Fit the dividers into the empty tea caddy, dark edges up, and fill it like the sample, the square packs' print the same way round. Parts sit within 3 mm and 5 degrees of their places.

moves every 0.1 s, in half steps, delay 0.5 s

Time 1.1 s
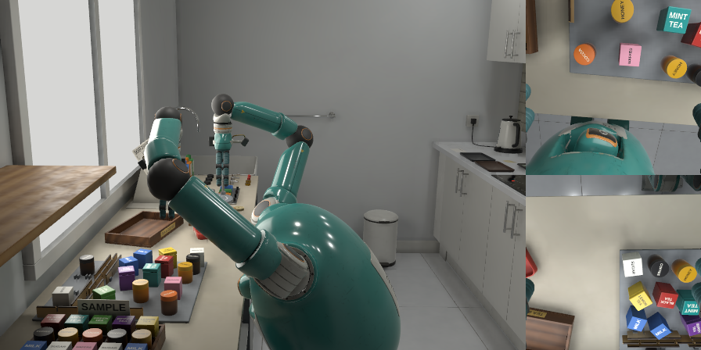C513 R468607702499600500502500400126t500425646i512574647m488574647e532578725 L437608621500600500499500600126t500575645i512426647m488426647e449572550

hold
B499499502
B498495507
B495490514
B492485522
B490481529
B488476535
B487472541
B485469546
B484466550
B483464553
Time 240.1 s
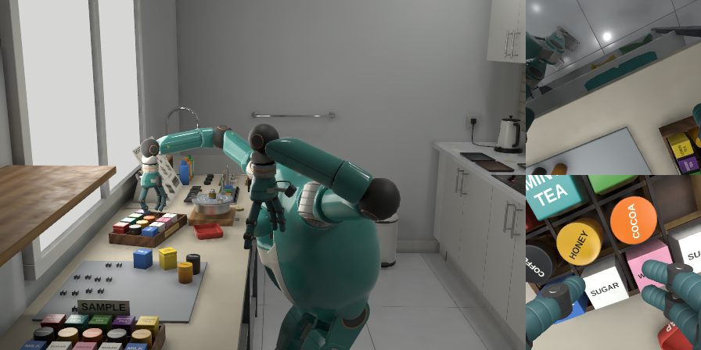C513 R396653766499600500556500583045t500468645i512531646m488531646e462589803 L501613577501600500449501414126t500575645i512426647m488426647e564583550

R556500389499450498500
R556500389499450498500e433522444
R556500389497450499500
R557502388497450499500
R557500388500450500500
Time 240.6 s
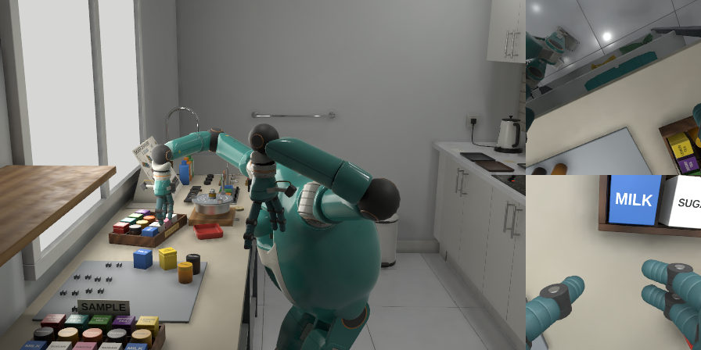C513 R414653734499600500508500600046t500468645i512531646m488531646e454592798 L501613577501600500449501414126t500575645i512426647m488426647e564583550

R558500390500450500500
R557500391499452498500e444516384
R554502394499454498500e457512382
R549506405499458498500e469512391
R535512433499468498500
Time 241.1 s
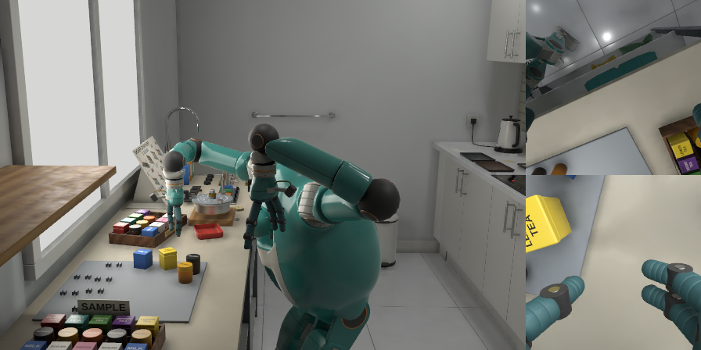C513 R428653707500600500466500594046t500468645i512531646m488531646e436599781 L501613577501600500449501414126t500575645i512426647m488426647e564583550

R520516463497482499500
R507510484
hold
hold
hold
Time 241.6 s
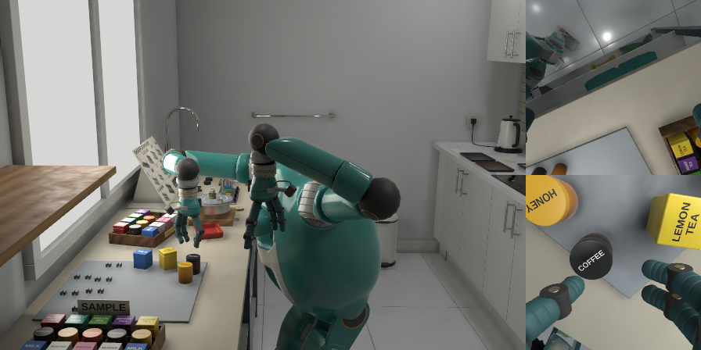C513 R443654679500600500429500571046t500468645i512531646m488531646e423603750 L501613577501600500449501414126t500575645i512426647m488426647e564583550

R499514498t500496500i500504500m500504500
R501530497
R501536497i500504500
R500532500m500502500
R500524500
R500516500501500502500
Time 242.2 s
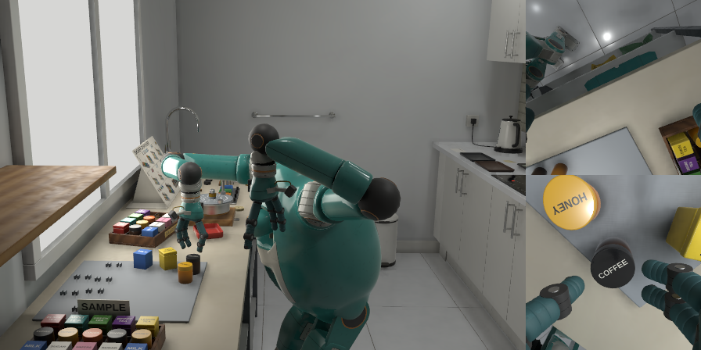C513 R446656674500600499424501565046t500468645i512531646m488531646e422605745 L501613577501600500449501414126t500575645i512426647m488426647e564583550

hold
hold
hold
Rt500505500i500495500m500495500
hold
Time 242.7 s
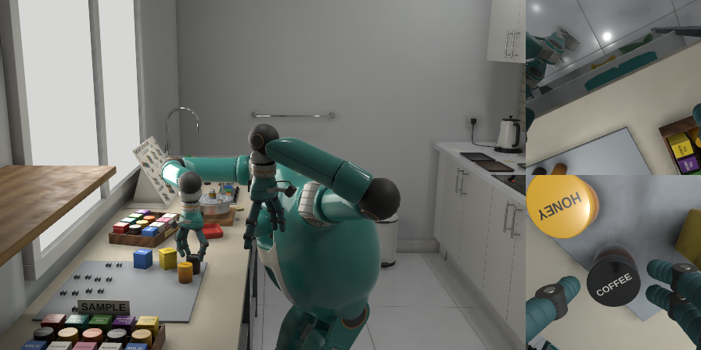C513 R446664673500600499424501565054t500464645i512535646m488535646e421610745 L501613577501600500449501414126t500575645i512426647m488426647e564583550

Rm500495500
Rt500505500i500495500m500495500
Rt500504500i500495500m500495500
Rt500504500i500495500m500495500
Rt500499500i500495500m500500501
Rt500499500i500495500m500501500
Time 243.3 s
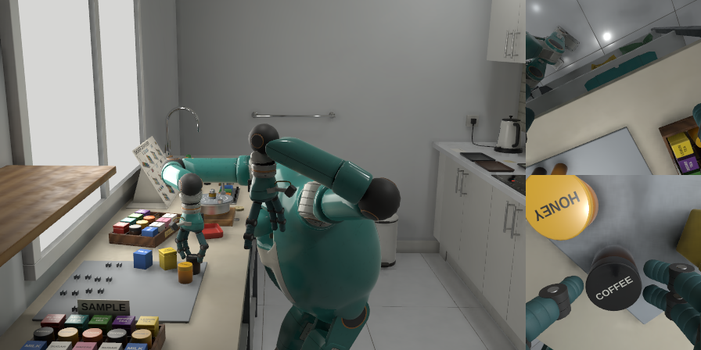C513 R446665673500600500424500565047t500468645i512531646m488531646e421610744 L501613577501600500449501414126t500575645i512426647m488426647e564583550

Rt500506499i500497499m500496499
Rt500513497i500494498m500491497
Rt500511498i500496499m500493499
Rt500510497i500494498m500493498
R500492500t500510497i500493498m500492498
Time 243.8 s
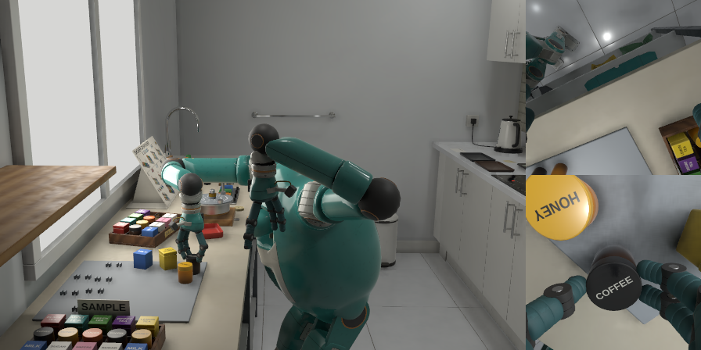C513 R446664673500600500424500565039t500470645i512527647m488528647e421610744 L501613577501600500449501414126t500575645i512426647m488426647e564583550

R500478500t500511497i500491498m500490498
R500454500t500511497
R500430500
R499418503t500513497i500490498m500489498
R499422505501502497500t500514496i500489497m500488497
R490444527501510497500t500515496i500488497m500487497
R476472558500522500500
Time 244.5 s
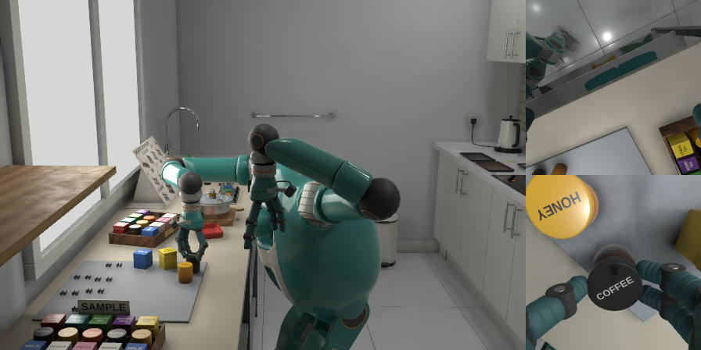C513 R446663673500600500424500565037t500472645i512526646m488527646e421609744 L501613577501600500449501414126t500575645i512426647m488426647e564583550

R463492588501534502500e525486603
R455500609500542500500i500489497e543486625
R451500619500546500500e559486633
R449500620500548500500e572484627
R451500619502548499500e579482612
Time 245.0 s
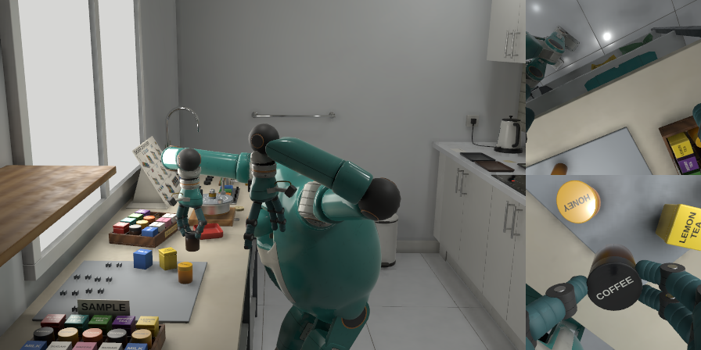C513 R445644676500600500426500567036t500472645i512525646m488526647e422599746 L501613577501600500449501414126t500575645i512426647m488426647e564583550

R449498620503548501500e585476599
R451498619503546501500e587472581
R451500619502546499500e586472568
R449500620500548500500
R450500617501548502500
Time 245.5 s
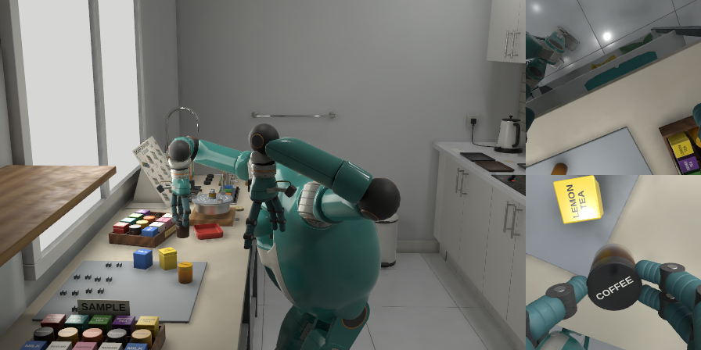C513 R433644703500600499456501590036t500472645i512525646m488526647e435595778 L501613577501600500449501414126t500575645i512426647m488426647e564583550

R451498619501548502500
R450498617501546502500
R450498617503546501500
R450500617502546499500
R450500617500546500500
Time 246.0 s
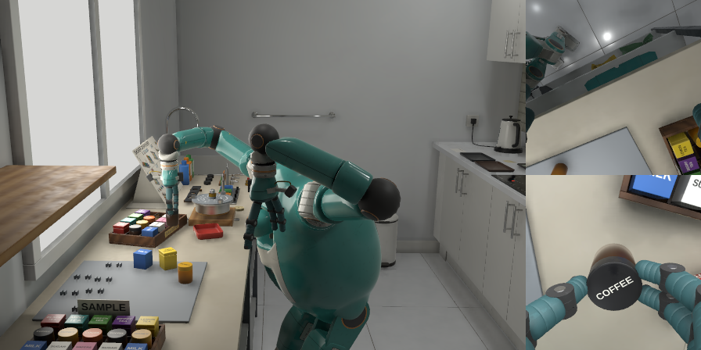C513 R419644735501600499499501600036t500472645i512525646m488526647e457588799 L501613577501600501449501414126t500575645i512426647m488426647e564583550

R452500616501546502500
R458504603501542502500
R468512576501532502500
R481530546502520499500
R489550518
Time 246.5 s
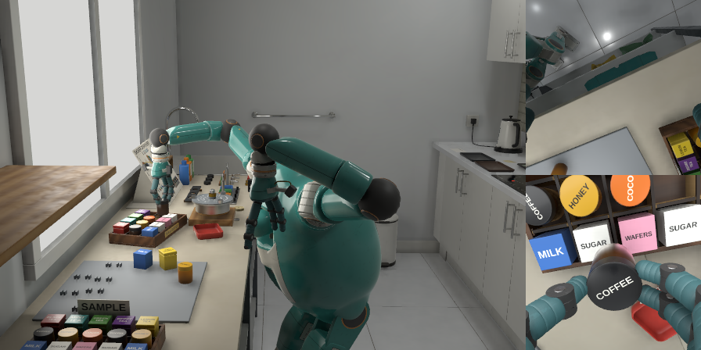C513 R405643767500600500542500591036t500472645i512525646m488526647e469584805 L501613577501600500449501414126t500575645i512426647m488426647e564583550

R497554502
R500538500501500502500
R500520500
hold
hold
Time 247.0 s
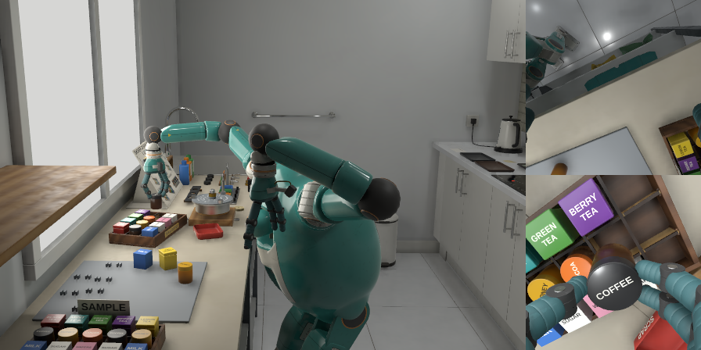C513 R395646791500600500569500572036t500472645i512525646m488526647e468585805 L501613577501600500449501414126t500575645i512426647m488426647e564583550

hold
R499506498
R499516498
R500530500
R500538500
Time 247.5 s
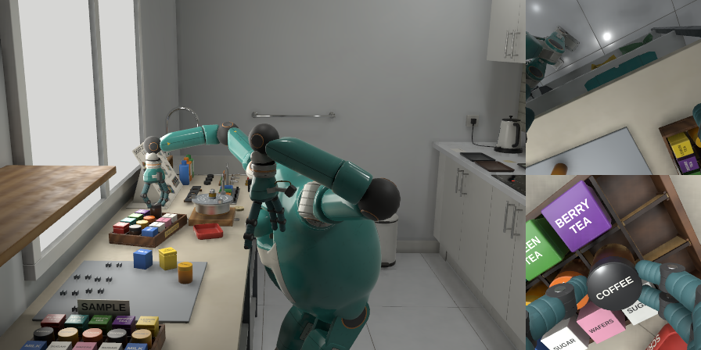C513 R394655791500600500570500572036t500472645i512525646m488526647e467586805 L501613577501600500449501414126t500575645i512426647m488426647e564583550

R500536500
R500526500
R500516500
R500510500
R500506500
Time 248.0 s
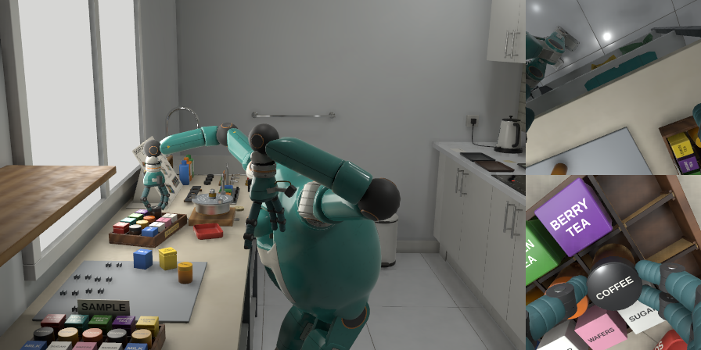C513 R394660791500600500570500572036t500472645i512525646m488526647e467587805 L501613577501600500449501414126t500575645i512426647m488426647e564583550

hold
R500504500
hold
Rt500512497i500492498m500491498
Rt500504499i500497499m500497499
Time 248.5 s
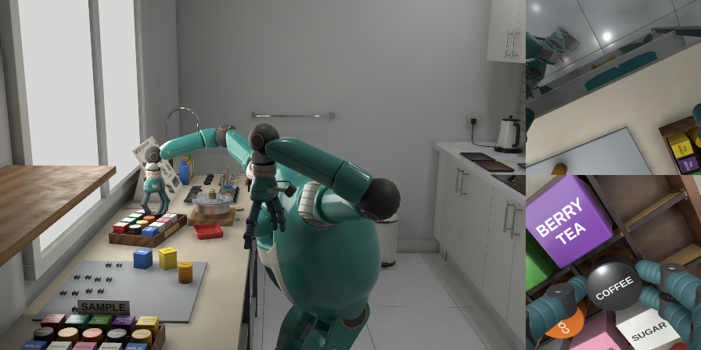C513 R394665791500600500570500572036t500472645i512525646m488526647e466589805 L501613577501600500449501414126t500575645i512426647m488426647e564583550

Rt500499500i500501500m500501500
Rt500498500i500502500m500502500
Rt500497500i500503500m500503500
Rt500497500i500503500
Rm500502500
Rt500499500i500502500m500502500
Rm500501500
hold
Ri500501500
hold
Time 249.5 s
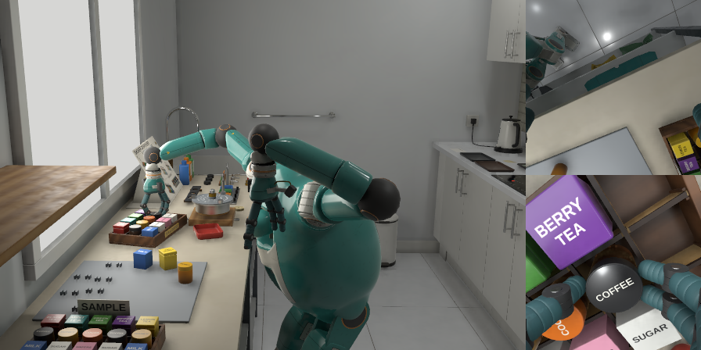C513 R394665791500600500570500572042t500469645i512528646m488529647e466589805 L501613577501600500449501414126t500575645i512426647m488426647e564583550

hold
R500486500
R500470500
R501450497
R501438490
R503454466499496498500
R504480435499492498500
R505496405500488500500
R507500385500486500500
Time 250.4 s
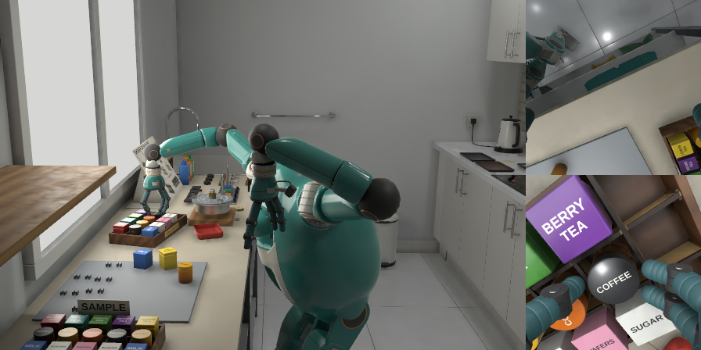C513 R394661791500600500570500572046t500468645i512531647m488531647e466588805 L501613577501600500449501414126t500575645i512426647m488426647e564583550

R507500376500484500500e459516482
R508502375500484500500
R508500375500484500500
R508502375499486498500
R507500373499486498500
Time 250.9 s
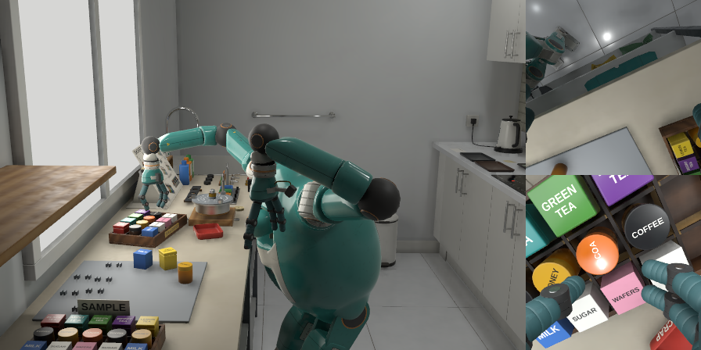C513 R395653778500600500566500575046t500468645i512531647m488531647e465588804 L501613577501600500449501414126t500575645i512426647m488426647e564583550

R508502375500484500500e433524444
R508502375500484500500e431522434
R508500375500486500500e433522425
R508500375499486498500e436524417
R508498375497484499500e443516410
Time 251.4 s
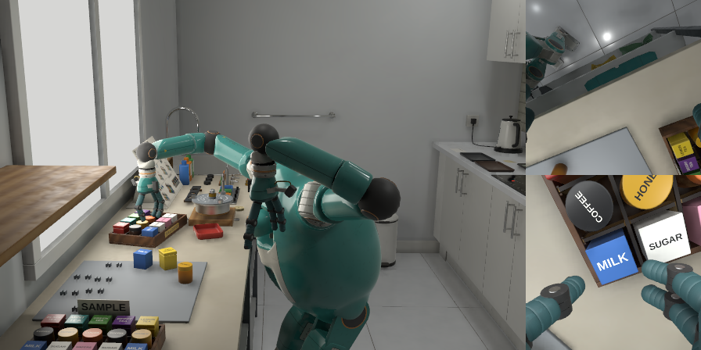C513 R398653745500600500554500584046t500468645i512531647m488531647e452594797 L501613577501600500449501414126t500575645i512426647m488426647e564583550

R509506379499484498500
R507504392500488500500
R505514425500492500500
R502514460498494501500
R501510486
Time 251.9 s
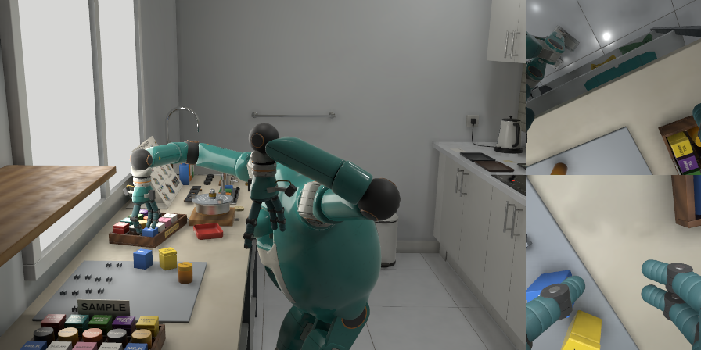C513 R400653711500600500542500591046t500468645i512531647m488531647e434600778 L501612577501600500449500414126t500575645i512426647m488426647e564583550

R501504497
hold
hold
R500512500t500496500i500504500m500504500
R501524497t500494500i500506500m500506500
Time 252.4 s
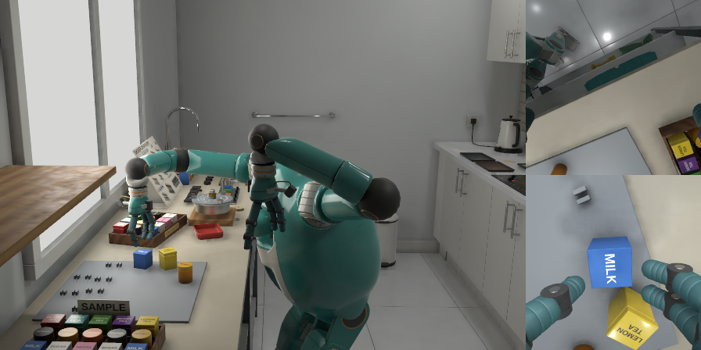C513 R402655687500600500532500595046t500468645i512531647m488531647e424604758 L501613577501600500449501414126t500575645i512426647m488426647e564583550

R502530496
R501528497m500503500
R500530500
R500530500
R500524500
R500516500
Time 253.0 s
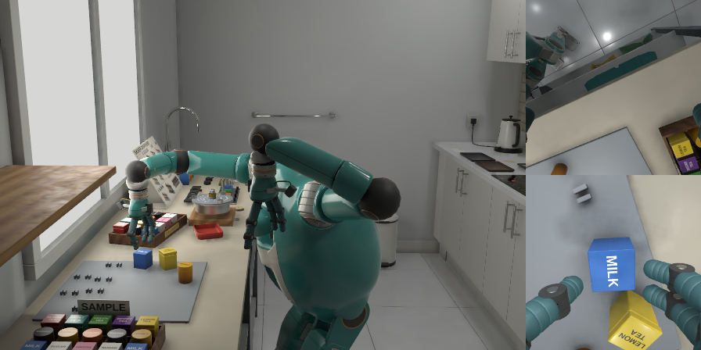C513 R402658687500600500532500595051t500465645i512533647m488533647e424605758 L501613577501600500449501414126t500575645i512426647m488426647e564583550

hold
hold
hold
Rt500505500i500495500m500495500
hold
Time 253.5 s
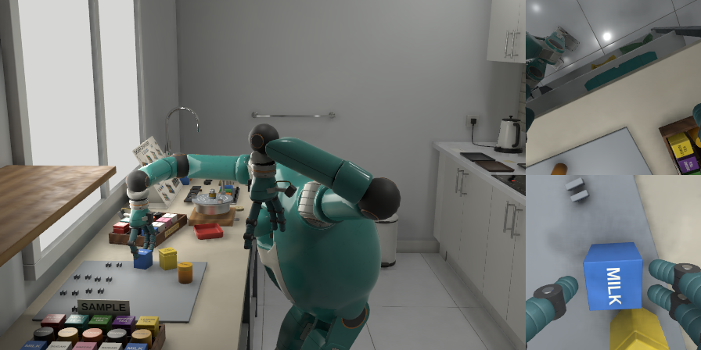C513 R402666686500600500532500595057t500462645i512536646m488536647e424609758 L501613577501600500449501414126t500575645i512426647m488426647e564583550

Rt500505500i500495500m500495500
Rt500505500i500495500m500495500
Rt500505500i500495500m500495500
Rt500505500i500495500m500495500
Rt500499500i500495500m500499500
Rt500503499i500498499m500498499
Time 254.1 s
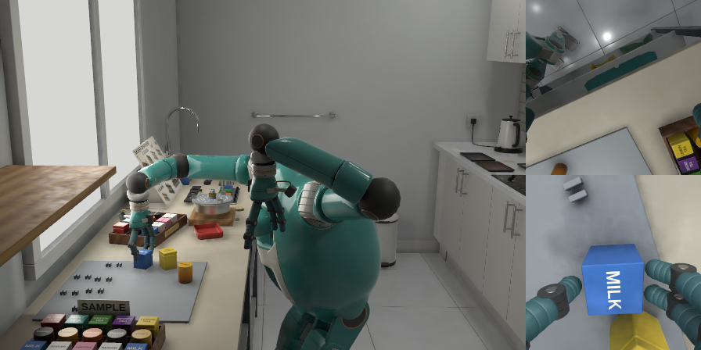C513 R402667686500600500532500595049t500466645i512533647m488533647e424609758 L501613577501600500449501414126t500575645i512426647m488426647e564583550

Rt500506499i500496499m500495499
Rt500511498i500495499m500493499
R500492500t500510498m500494499
R500478500i500493499m500493499
R500454500m500492498
R502428499
R501416502
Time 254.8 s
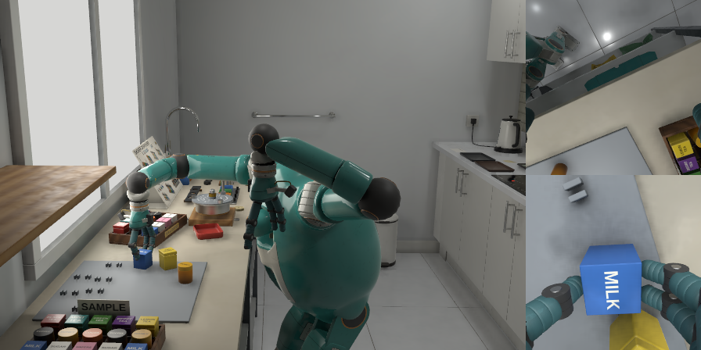C513 R402666686500600500532500595042t500469645i512528646m488528647e424609758 L501613577501600500449501414126t500575645i512426647m488426647e564583550

R501422506500498500500
R503444529500488500500
R506472561500474500500
R510492596500460500500
R511500618500452500500
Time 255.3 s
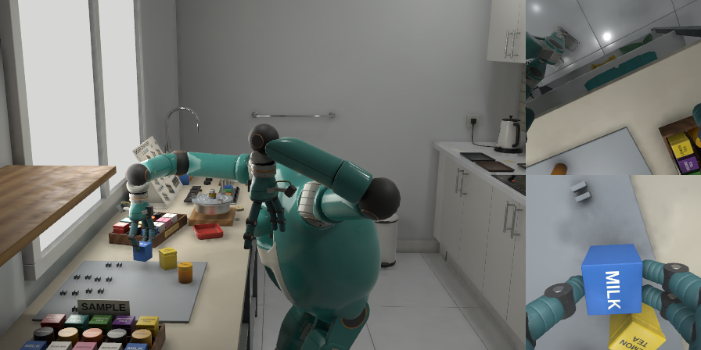C513 R402657686500600500532500595040t500471645i512528647m488528647e424605758 L501613577501600500449501414126t500575645i512426647m488426647e564583550

R513500629500446500500e566478605
R514498631500444500500
R514498628499446498500
R513500626499446498500
R513500626500446500500
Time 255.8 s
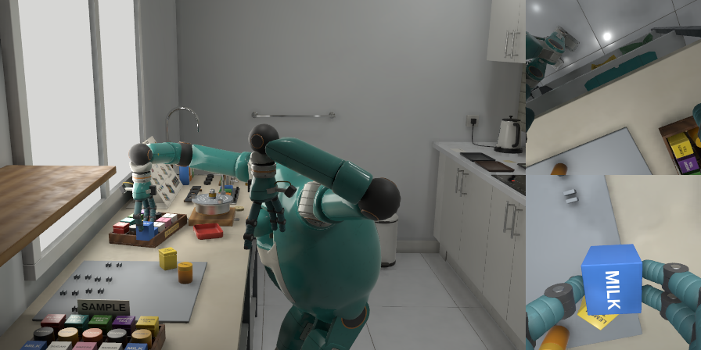C513 R403645695500600500520500598040t500471645i512528647m488528647e429599768 L501613577501600501449501414126t500575645i512426647m488426647e564583550

R513498629500444500500
R513498629500444500500
R513498629500444500500
R514498628500444500500
R512498627500446500500e573468513
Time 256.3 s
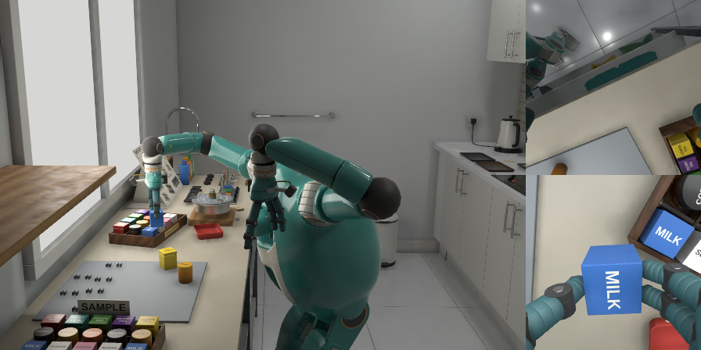C513 R407645733501600500467501594040t500471645i512528647m488528647e449593794 L501613577501600501449501414126t500575645i512426647m488426647e564583550

R512500627501446502500e561476509
R512500625500446500500e550482506
R512500611500452500500e537486504
R509514583502462499500
R504530551503476501500
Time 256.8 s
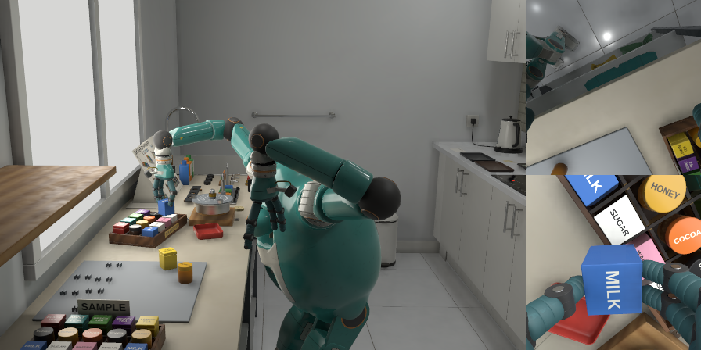C513 R410645768501600500425501567040t500471645i512528647m488528647e474581806 L501613577501600500449501414126t500575645i512426647m488426647e564583550

R501550522
R500552507500496500500
R500540500500498500500
R500520500
hold
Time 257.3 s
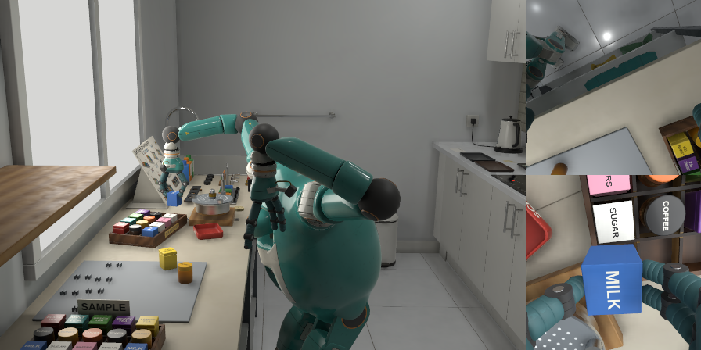C513 R413646796501600500405501531040t500471645i512528647m488528647e486577807 L501613577501600500449501414126t500575645i512426647m488426647e564583550

hold
R499500498
hold
hold
R499506498
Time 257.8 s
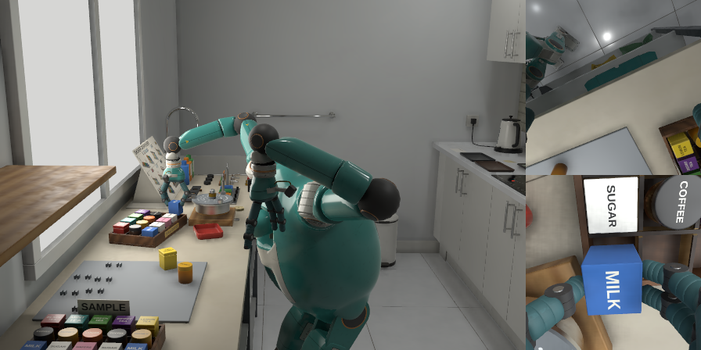C513 R413657801501600500403501524040t500471645i512528647m488528647e484577807 L501613577501600500449501414126t500575645i512426647m488426647e564583550

R499516498
R499530498
R500538500
R500534500
R500526500
R500518500
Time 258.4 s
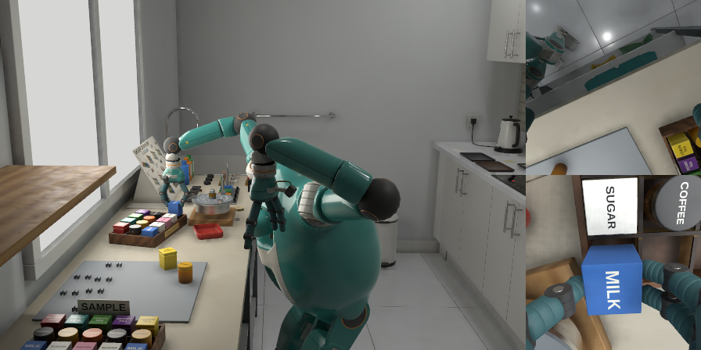C513 R413658801500600501403500524040t500471645i512528647m488528647e484577807 L501613577501600500449501414126t500575645i512426647m488426647e564583550

R500510500
R500504500
hold
hold
Rt500505499i500497499m500497499
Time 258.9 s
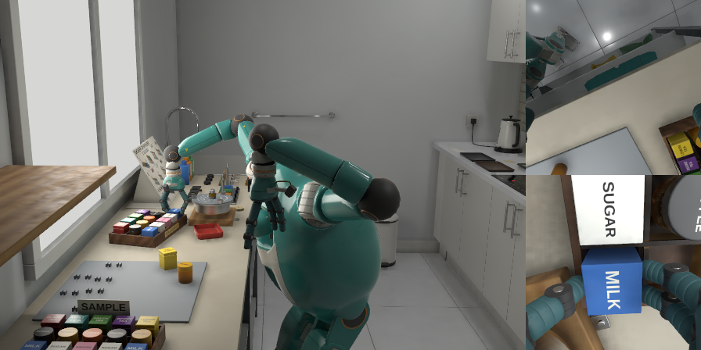C513 R413666801501600500403501524040t500471645i512528647m488528647e481579807 L501613577501600500449501414126t500575645i512426647m488426647e564583550

Rt500501500i500500501m500500501
Rt500498500i500502500m500502500
Rt500497500i500503500m500503500
Rt500496500i500504500m500504500
Ri500503500m500503500
Ri500503500
hold
Ri500501500
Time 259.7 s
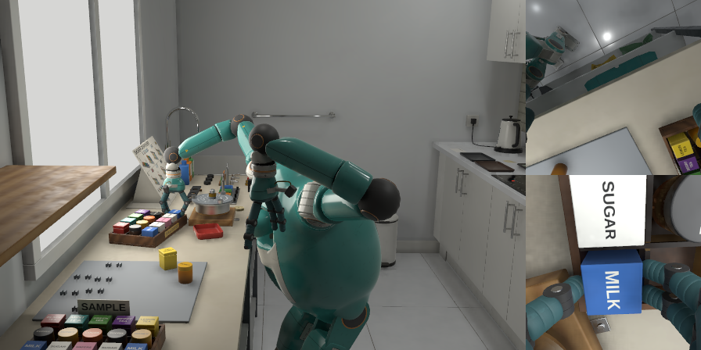C513 R413667801501600500403500524043t500469646i512529647m488529647e481579807 L501613577501600500449501414126t500575645i512426647m488426647e564583550

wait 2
R500486500t500496500i500504500m500504500
R500470500
R502446499m500504500
R502432492500502500500
R503446473500506500500
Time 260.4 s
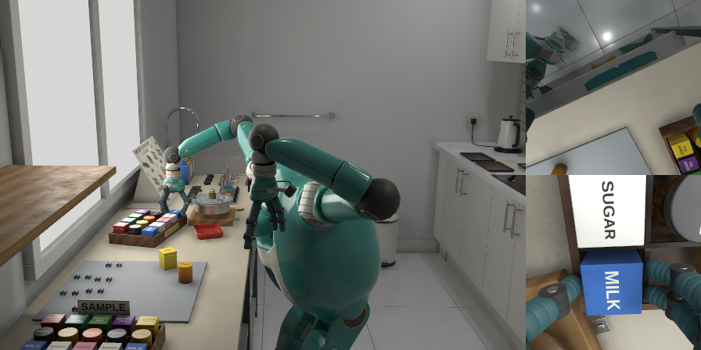C513 R413667801501600500403500524050t500466646i512533647m488532647e481579807 L501613577501600500449501414126t500575645i512426647m488426647e564583550

R504472447502510499500
R506490415502516499500e492508502
R509498388500520500500
R511502376500522500500
R510502374499524498500
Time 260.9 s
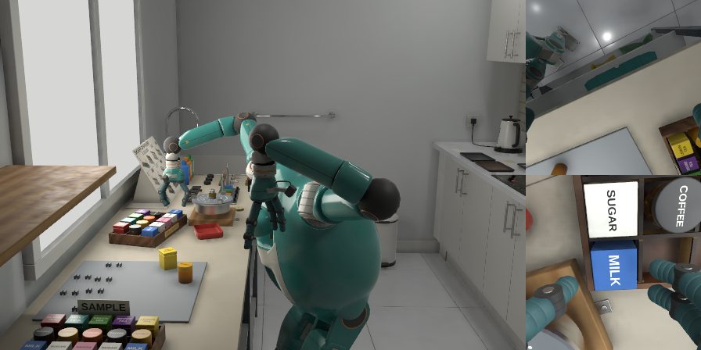C513 R413655800500600501403500525057t500462646i512537647m488536647e484577807 L501613577501600500449501414126t500575645i512426647m488426647e564583550

R510502374497524499500
R510502374498524501500
R510500374500524500500
R510500374500524500500
R510500374500526500500
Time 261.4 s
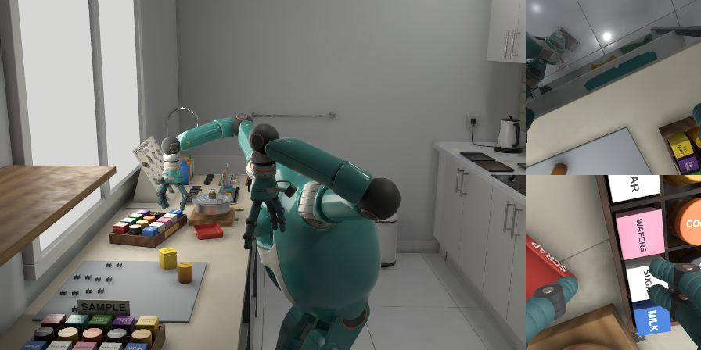C513 R415653773500600501408500540057t500462646i512537647m488537647e481578807 L501613577501600500449501414126t500575645i512426647m488426647e564583550

R508502375498526501500e402544446
R510502374497524499500e404540431
R510500374499524498500e406532414
R512502373500524500500
R509498372498524501500
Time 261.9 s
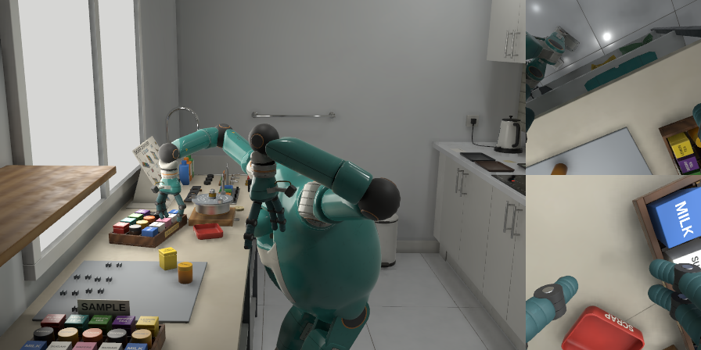C513 R418653743500600501418500557057t500462646i512537647m488537647e462588802 L501613577501600500449501414126t500575645i512426647m488426647e564583550

R511506380500524500500
R510506390500520500500
R506510423498514501500
R503514457498508501500
R502510483
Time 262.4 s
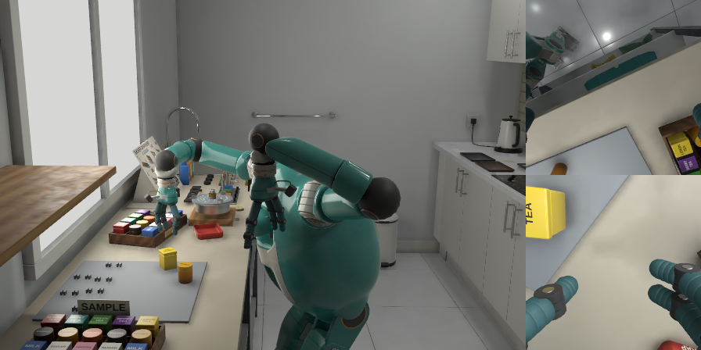C513 R422653705500600500434500575057t500462646i512537647m488537647e437598782 L501613577501600500449501414126t500575645i512426647m488426647e564583550

R500504496500502500500
hold
R501500502
R501504502
R500522500
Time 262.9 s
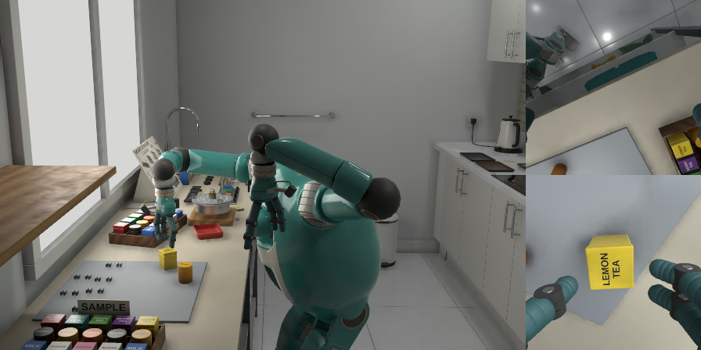C513 R423656684500600500445500583057t500462646i512537647m488537647e425604760 L501613577501600500449501414126t500575645i512426647m488426647e564583550

R501538497
R501542497
R500536500
R500524500
R500514500
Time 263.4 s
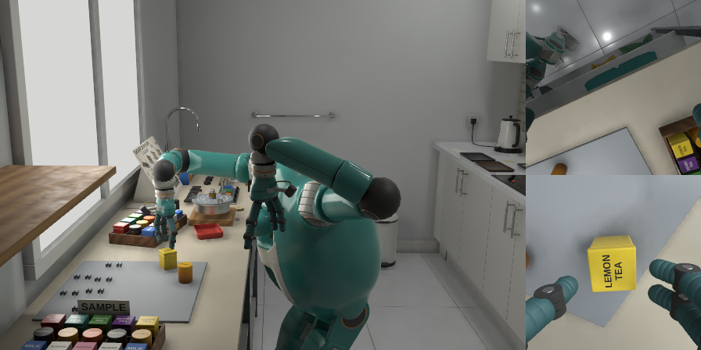C513 R424656684500600500445500584057t500462646i512537647m488537647e425604759 L501613577501600500449501414126t500575645i512426647m488426647e564583550

hold
R500502500
hold
hold
Rt500505500i500495500m500495500
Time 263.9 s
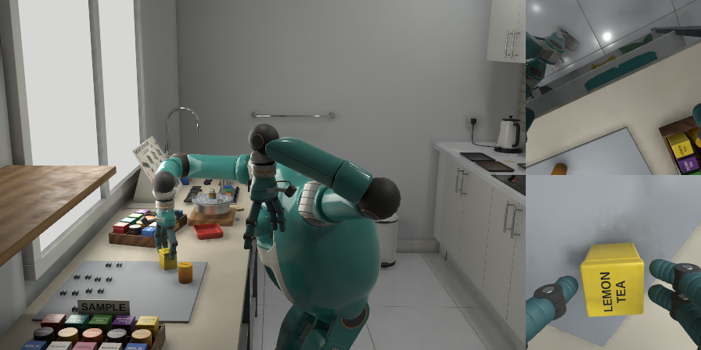C513 R424665684500600500445500584057t500462646i512537647m488537647e425609759 L501613577501600500449501414126t500575645i512426647m488426647e564583550

hold
Rt500505500i500495500m500495500
Rt500505500i500495500m500495500
Rt500505500i500495500m500495500
Rt500505500i500494500m500494500
Rt500502500i500494500m500494500
Rt500503499i500498499m500498499
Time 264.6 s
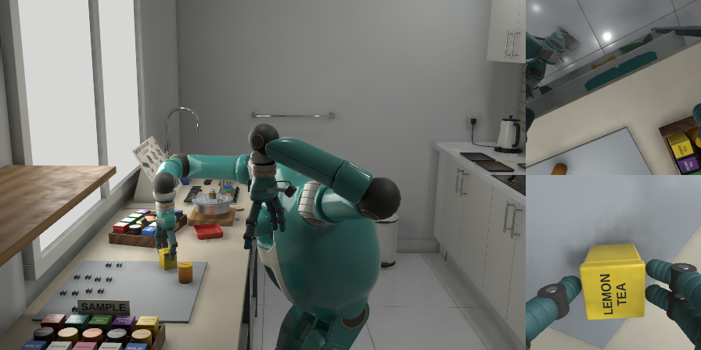C513 R424666684500600500445500584052t500465646i512534647m488534647e425609759 L501613577501600500449501414126t500575645i512426647m488426647e564583550

Rt500509497i500495498m500495498
Rt500515496i500492497m500492497
R500492500i500490497m500490497
R500478500i500490498
R499454498m500489498
R500428500
